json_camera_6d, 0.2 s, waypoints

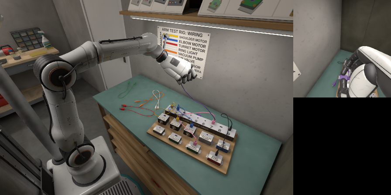R 221 -109 825, 40 43 81, 74 37 -56, 0, tips 19 51 154, 25 82 158, 9 64 89, -14 62 80, -32 60 72. Base. Camera 731, -7 -80 -60
{"arm": {"position": [0.221, -0.109, 0.825], "rotation": [0.540, -0.823, 0.174, 0.741, 0.368, -0.561], "gripper": 0.000, "thumb": [0.019, 0.051, 0.154], "index": [0.025, 0.082, 0.158], "middle": [0.009, 0.064, 0.089], "ring": [-0.014, 0.062, 0.080], "little": [-0.032, 0.060, 0.072]}, "base": [0.000, 0.000, 0.000]}

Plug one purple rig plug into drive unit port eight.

{"arm": {"position": [0.178, -0.130, 0.889], "rotation": [0.152, -0.931, 0.332, 0.975, 0.085, -0.207], "gripper": 0.000, "thumb": [0.025, 0.072, 0.143], "index": [0.030, 0.062, 0.145], "middle": [0.009, 0.064, 0.088], "ring": [-0.014, 0.062, 0.080], "little": [-0.032, 0.061, 0.071]}, "base": [0.000, 0.000, 0.000]}
